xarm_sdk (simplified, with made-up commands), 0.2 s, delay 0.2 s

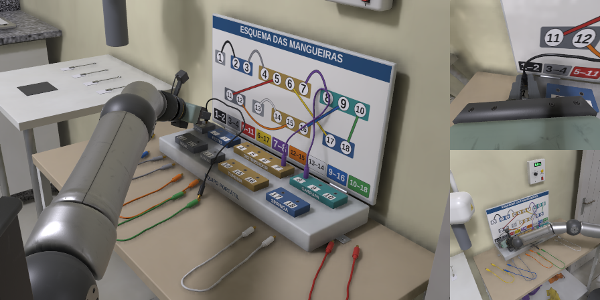R 929 -101 93, 76 -51 -41, -56 -83 0, 10. Base. Camera -427 -232 639, 90 5 -43, 6 -100 1
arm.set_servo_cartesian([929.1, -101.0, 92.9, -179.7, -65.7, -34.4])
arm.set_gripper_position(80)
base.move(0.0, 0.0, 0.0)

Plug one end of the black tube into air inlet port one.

arm.set_servo_cartesian([928.5, -100.7, 74.4, -180.1, -65.4, -34.1])
arm.set_gripper_position(0)
base.move(-0.1, 0.0, 0.0)
